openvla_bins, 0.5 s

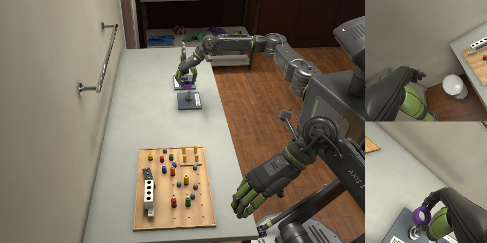R 20 -189 1567, 1 79 61, -99 7 -8, 37, tips 15 20 124, 24 73 126, 6 72 125, -10 43 56, -22 42 51. L 180 185 762, 1 79 61, 96 -18 21, 96, tips 15 12 123, 21 -106 124, 4 -106 125, -13 -107 122, -28 -104 102. Base. Camera 949, -1 -79 -61

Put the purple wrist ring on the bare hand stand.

133 135 175 128 116 120 59 128 128 128 128 128 128 128 128 128 128 128 128 128 128 128 128 128 128 128 128 128 255 128 128 128 128 128 128 128 128 128 128 128 128 128 128 128 128 128 128
